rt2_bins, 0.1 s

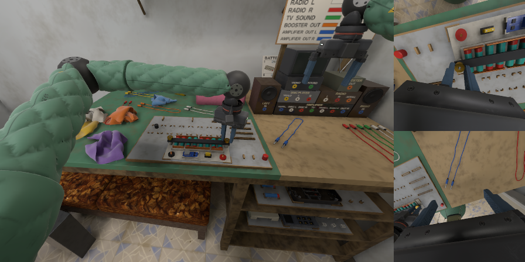R 727 -307 1087, 0 0 -100, 0 -100 0, 110. L 614 -8 880, 0 0 -100, 31 95 0, 23. Base. Camera 148 16 1231, 80 17 -57, 21 -98 0

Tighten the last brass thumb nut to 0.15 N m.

0 128 128 128 128 128 128 0 128 128 128 128 128 128 167 128 128 128
